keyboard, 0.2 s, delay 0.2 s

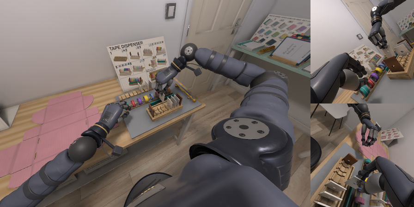R 37 378 415, -11 99 6, -89 -7 -44, 0, tips 15 39 124, 25 52 125, 7 53 125, -10 42 56, -22 42 51. L -132 395 300, 26 70 66, -24 71 -66, 5, tips 15 -36 125, 21 -57 125, 4 -57 126, -13 -58 122, -28 -59 109. Base. Head -34 49. Camera 514, 0 75 66, 100 0 0

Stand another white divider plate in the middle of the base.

R> d6 f3 s13 l2 L> x1
